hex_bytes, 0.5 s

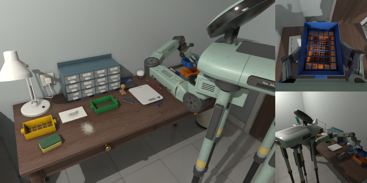R 450 615 1459, 58 77 28, 44 -1 -90, 105. Base. Camera 770, 2 53 85, 100 -3 0

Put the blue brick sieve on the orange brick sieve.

71F7FF9D47718068AC312800800800
